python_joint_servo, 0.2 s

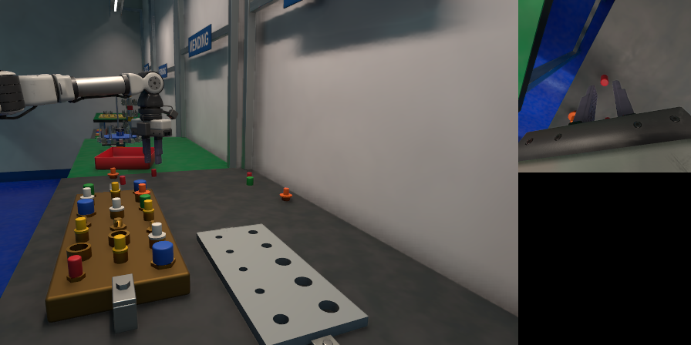R joints -83 94 86 67 88 95 153, 652 486 53, 1 -1 -100, 68 -73 1, 27. Torso joints 585. Base. Camera 492 -553 256, 44 87 -23, 90 -44 3
arm.servo_j([-1.454, 1.635, 1.494, 1.166, 1.534, 1.661, 2.678])
arm.gripper.move(0.027)
torso.move(0.585)
base.move(0.000, 0.000, 0.000)

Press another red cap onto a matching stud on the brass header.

arm.servo_j([-1.453, 1.634, 1.495, 1.167, 1.537, 1.657, 2.678])
